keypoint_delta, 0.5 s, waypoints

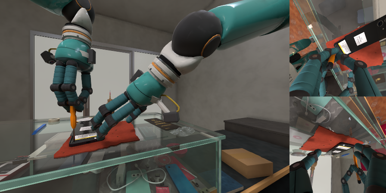R -67 66 240, -64 69 34, -47 0 -88, 85, tips 0 -51 145, 12 51 147, -12 51 147. L -163 21 232, 1 100 -3, 5 3 100, 0, tips 0 4 145, 12 -6 147, -12 -4 146. Base. Head -22 0. Camera 114, 0 0 100, 100 0 0

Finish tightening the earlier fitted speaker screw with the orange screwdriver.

R500500500498501496502501504t500499500i500500500m500500500 L512501497509501488476500510t500499499i500502499m500501500
